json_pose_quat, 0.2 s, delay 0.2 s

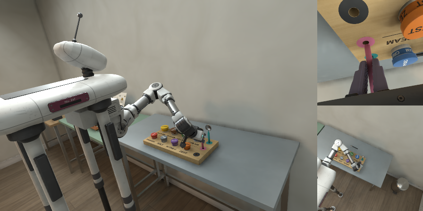R 575 -323 91, 66 -1 -75, 2 100 0, 10. Base. Camera -228 -841 649, 67 68 -31, 67 -73 -16
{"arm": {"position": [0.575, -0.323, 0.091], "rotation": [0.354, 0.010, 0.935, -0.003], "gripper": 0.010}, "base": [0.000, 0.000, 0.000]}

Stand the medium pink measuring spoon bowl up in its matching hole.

{"arm": {"position": [0.574, -0.325, 0.080], "gripper": 0.000}}
